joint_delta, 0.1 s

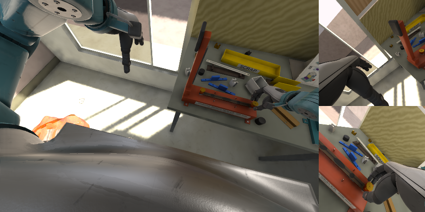R joints 53 75 -70 117 38 -52 60, 457 -348 883, -1 0 -100, 100 -3 -1, 32, tips 15 23 124, 24 70 125, 6 71 125. L joints 81 42 -54 142 63 -115 81, 387 158 1107, 0 0 -100, -100 0 0, 96, tips 15 12 123, 21 -106 124, 4 -106 125. Torso joints 327. Base. Camera 121 14 1361, 42 10 -90, 24 -97 0

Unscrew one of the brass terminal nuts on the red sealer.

R482422531521407255771501t500500500i500500500m500501500 L500501500500500501500500
